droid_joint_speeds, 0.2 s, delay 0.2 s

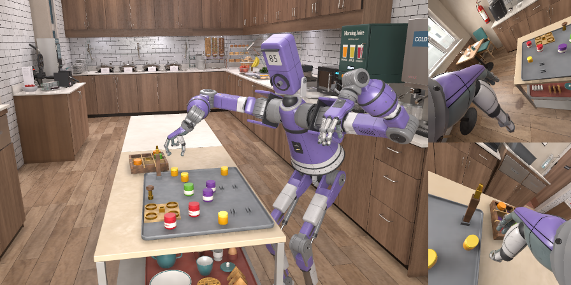R joints 144 69 -113 115 58 -90 101, 513 -375 103, 0 0 -100, 57 -82 0, 52, tips 15 14 124, 24 80 125, 6 80 125, -10 40 66. L joints 149 93 -71 118 94 -97 26, 388 392 301, 0 0 -100, -100 0 0, 96, tips 15 12 123, 21 -106 124, 4 -106 125, -13 -107 122. Torso joints 327. Base. Camera 1498 1055 632, -63 -73 -27, -75 66 -2

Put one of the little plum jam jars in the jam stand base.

[-0.13, -0.62, 0.17, 0.01, 0.17, -0.15, 0.43, 0.46, 0.000, 0.000, 0.000, 0.000, 0.000, 0.000, 0.000, 0.000, 0.000, 0.000, 0.000, 0.000, 0.00, 0.00, 0.00, 0.00, 0.00, 0.00, 0.00, 0.00, 0.000, 0.000, 0.000, 0.000, 0.000, 0.000, 0.000, 0.000, 0.000, 0.000, 0.000, 0.000, -0.001, 0.000, 0.000, 0.00]
